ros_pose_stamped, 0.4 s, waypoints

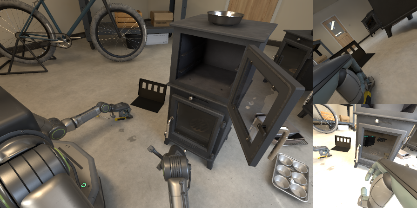R 459 -351 264, 0 43 -90, 100 0 0, 11, tips 21 35 128, 21 76 130, 8 52 89, -12 48 78, -26 46 71. L 791 200 26, 36 -10 -93, -90 24 -38, 0, tips 25 -52 95, 20 -57 148, 7 -52 89, -12 -48 78, -27 -46 71. Camera 55 -580 921, 66 46 -59, 59 -81 3
right_pose: {position: {x: 0.4594, y: -0.3515, z: 0.2636}, orientation: {x: -0.690, y: -0.691, z: -0.155, w: 0.153}}
right_gripper: {position: 0.0115}
right_thumb: {thumb_x: 0.0208, thumb_y: 0.0349, thumb_z: 0.1281}
right_index: {index_x: 0.0208, index_y: 0.0763, index_z: 0.1299}
right_middle: {middle_x: 0.0077, middle_y: 0.0521, middle_z: 0.0885}
right_ring: {ring_x: -0.0120, ring_y: 0.0482, ring_z: 0.0785}
right_little: {little_x: -0.0258, little_y: 0.0463, little_z: 0.0706}
left_pose: {position: {x: 0.7911, y: 0.1995, z: 0.0259}, orientation: {x: -0.598, y: 0.778, z: -0.151, w: 0.117}}
left_gripper: {position: 0.0000}
left_thumb: {thumb_x: 0.0251, thumb_y: -0.0523, thumb_z: 0.0955}
left_index: {index_x: 0.0204, index_y: -0.0571, index_z: 0.1482}
left_middle: {middle_x: 0.0071, middle_y: -0.0521, middle_z: 0.0889}
left_ring: {ring_x: -0.0120, ring_y: -0.0475, ring_z: 0.0784}
left_little: {little_x: -0.0265, little_y: -0.0461, little_z: 0.0711}

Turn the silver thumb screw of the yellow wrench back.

right_gripper: {position: 0.0111}
right_thumb: {thumb_x: 0.0208, thumb_y: 0.0353, thumb_z: 0.1282}
right_index: {index_x: 0.0208, index_y: 0.0761, index_z: 0.1298}
right_middle: {middle_x: 0.0077, middle_y: 0.0523, middle_z: 0.0886}
right_ring: {ring_x: -0.0120, ring_y: 0.0477, ring_z: 0.0779}
right_little: {little_x: -0.0255, little_y: 0.0462, little_z: 0.0705}
left_pose: {position: {x: 0.7898, y: 0.2004, z: 0.0222}, orientation: {x: -0.598, y: 0.778, z: -0.152, w: 0.118}}
left_thumb: {thumb_x: 0.0245, thumb_y: -0.0522, thumb_z: 0.0957}
left_index: {index_x: 0.0204, index_y: -0.0561, index_z: 0.1482}
left_middle: {middle_x: 0.0070, middle_y: -0.0519, middle_z: 0.0891}
left_ring: {ring_x: -0.0120, ring_y: -0.0476, ring_z: 0.0783}
left_little: {little_x: -0.0265, little_y: -0.0457, little_z: 0.0711}
